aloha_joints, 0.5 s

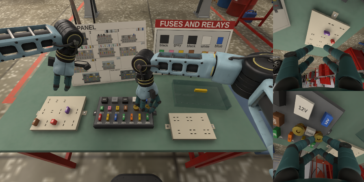R joints 90 19 -99 90 -78 93 -47, 406 -55 71, -27 -14 -95, 46 -89 0, 16, tips 18 -16 129, 19 17 130, -19 5 126, -19 -5 126. L joints 111 44 -115 95 -88 106 -114, 468 313 160, -17 47 -87, -94 -35 0, 25, tips 19 20 131, 19 -21 131, -19 -21 131, -19 20 131. Torso joints 700. Base. Head 0 52. Camera 130 1 544, 62 0 -78, 0 -100 0
[1.931, 0.767, -2.002, 1.655, -1.533, 1.858, -1.991, 0.22, 0.019, 0.020, 0.131, 0.019, -0.021, 0.131, -0.019, -0.021, 0.131, -0.019, 0.020, 0.131, 1.565, 0.331, -1.736, 1.571, -1.366, 1.629, -0.814, 0.15, 0.018, -0.016, 0.129, 0.019, 0.017, 0.130, -0.019, 0.005, 0.126, -0.019, -0.005, 0.126, 0.700, 0.000, 0.000, 0.000, -0.001, 0.899]

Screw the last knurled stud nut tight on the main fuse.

[1.938, 0.767, -1.999, 1.652, -1.529, 1.867, -1.994, 0.22, 0.019, 0.020, 0.131, 0.019, -0.020, 0.131, -0.019, -0.021, 0.131, -0.019, 0.020, 0.131, 1.579, 0.542, -1.737, 1.743, -1.303, 1.295, 0.334, 0.02, 0.018, 0.011, 0.116, 0.019, -0.024, 0.103, -0.019, -0.023, 0.105, -0.019, 0.023, 0.105, 0.696, 0.000, 0.000, 0.000, -0.001, 0.899]
